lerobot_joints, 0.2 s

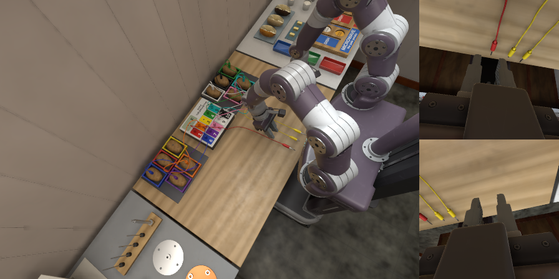R joints 4 22 15 129 0 25 1, 291 -205 116, -21 2 -98, -10 -100 0, 26. L joints -21 27 33 98 14 53 10, 281 54 105, -52 -1 -86, 1 -100 0, 25. Torso joints 776. Base. Camera 206 482 1017, 30 -26 -92, -83 -54 -12
{"right_j1.pos": 3.9, "right_j2.pos": 22.5, "right_j3.pos": 15.4, "right_j4.pos": 129.1, "right_j5.pos": 0.3, "right_j6.pos": 25.3, "right_j7.pos": 1.4, "right_grip.pos": 27, "left_j1.pos": -21.4, "left_j2.pos": 26.7, "left_j3.pos": 32.7, "left_j4.pos": 97.7, "left_j5.pos": 14.2, "left_j6.pos": 53.0, "left_j7.pos": 10.2, "left_grip.pos": 27, "t1.pos": 775.6, "forward.pos": 0.0, "left.pos": 0.0, "turn_left.pos": 0.0}

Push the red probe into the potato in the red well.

{"right_j1.pos": 3.7, "right_j2.pos": 22.8, "right_j3.pos": 15.3, "right_j4.pos": 128.7, "right_j5.pos": 0.2, "right_j6.pos": 25.5, "right_j7.pos": 1.6, "right_grip.pos": 27, "left_j1.pos": -21.1, "left_j2.pos": 27.0, "left_j3.pos": 32.6, "left_j4.pos": 97.3, "left_j5.pos": 14.1, "left_j6.pos": 53.2, "left_j7.pos": 10.0, "left_grip.pos": 27, "t1.pos": 775.6, "forward.pos": -22.9, "left.pos": -4.6, "turn_left.pos": 0.0}
